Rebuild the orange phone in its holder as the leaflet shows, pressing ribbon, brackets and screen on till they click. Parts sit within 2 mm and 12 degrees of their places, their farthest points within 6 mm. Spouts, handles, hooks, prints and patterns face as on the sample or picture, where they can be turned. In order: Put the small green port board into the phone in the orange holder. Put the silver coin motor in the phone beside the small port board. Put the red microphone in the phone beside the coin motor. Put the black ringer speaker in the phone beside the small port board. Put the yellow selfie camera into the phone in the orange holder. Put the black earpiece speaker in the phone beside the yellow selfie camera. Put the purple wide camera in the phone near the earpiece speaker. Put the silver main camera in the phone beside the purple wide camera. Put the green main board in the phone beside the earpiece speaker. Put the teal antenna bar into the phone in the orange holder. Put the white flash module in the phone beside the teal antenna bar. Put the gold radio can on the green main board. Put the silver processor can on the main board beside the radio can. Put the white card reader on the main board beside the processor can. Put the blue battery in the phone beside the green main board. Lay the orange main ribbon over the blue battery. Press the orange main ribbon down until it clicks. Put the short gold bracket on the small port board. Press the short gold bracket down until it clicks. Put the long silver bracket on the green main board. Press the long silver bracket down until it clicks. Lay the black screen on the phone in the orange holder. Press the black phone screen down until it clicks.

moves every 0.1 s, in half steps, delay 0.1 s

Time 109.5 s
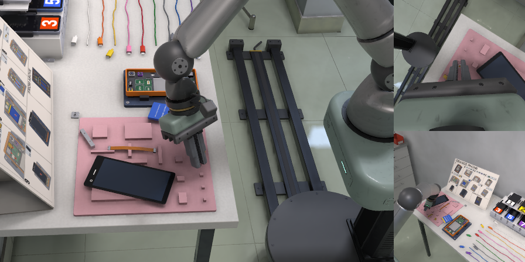C546 R518722438528591468424501435008e563621501

R468480581503522495500
R463494592503524495500
R463500594503522495500
R463500594503522495500
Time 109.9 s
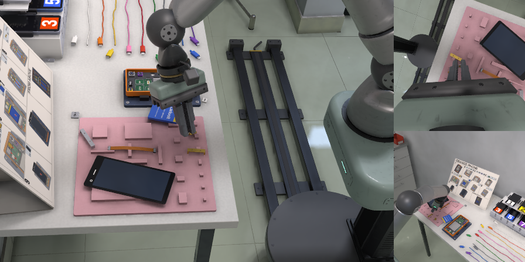C546 R511718456525591466414505449008e568619508

R461500595503524495500
R463500594503524495500
R463502592503522495500
R463502594503524495500
